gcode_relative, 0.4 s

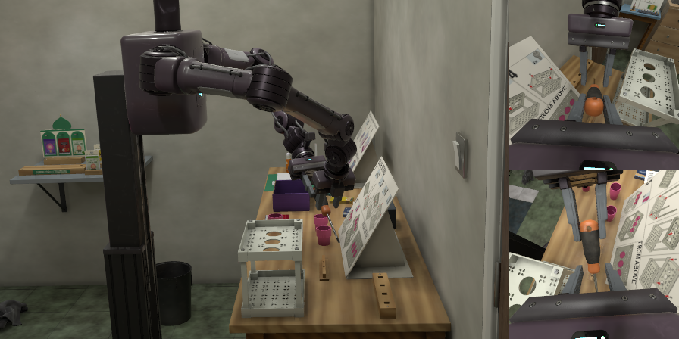R 479 -10 219, -18 50 -85, 94 35 0, 42. L 455 51 239, 30 -75 -59, -93 -36 -2, 31. Base. Camera 460 -1912 787, -9 97 -23, 100 8 -5

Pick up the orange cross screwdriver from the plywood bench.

T1 G91 G1 X3.9 Y-12.0 Z19.0
T2 G91 G1 X-0.1 Y-0.4 Z0.0 A0.0 B0.0 C0.0 S0.0
